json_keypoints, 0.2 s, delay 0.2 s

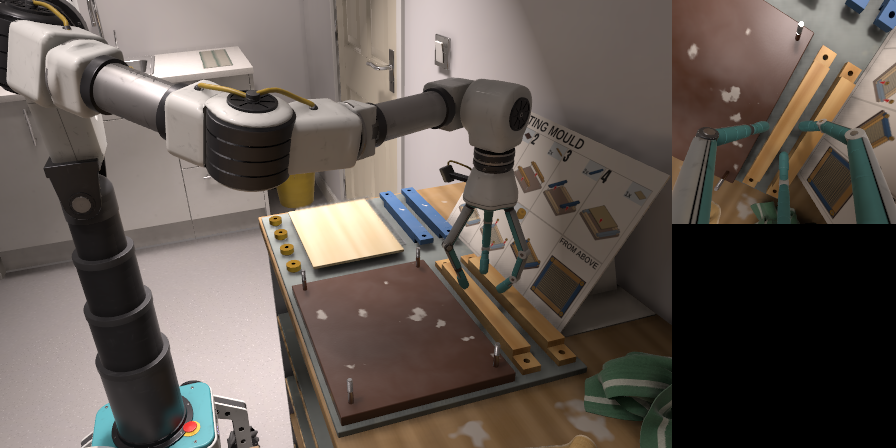R 653 -404 930, 0 1 -100, 100 -1 0, 52, tips 0 -32 200, 28 16 200, -28 16 199. Base. Camera 236 -1099 1459, 21 86 -47, 96 -27 -6
{"arm": {"points": [653.0, -405.1, 1050.4, 616.9, -403.7, 930.5, 688.4, -404.8, 930.3], "thumb": [0.0, -32.2, 199.7], "index": [27.8, 16.1, 199.7], "middle": [-28.0, 16.0, 199.4]}, "base": [0.0, 0.0, 0.000]}

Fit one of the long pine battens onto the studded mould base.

{"arm": {"points": [661.3, -403.4, 1044.9, 625.3, -402.6, 925.0, 696.8, -404.2, 924.9], "thumb": [0.0, -32.2, 199.6], "index": [27.9, 16.1, 199.6], "middle": [-28.1, 15.9, 199.4]}, "base": [0.0, -0.1, 0.000]}
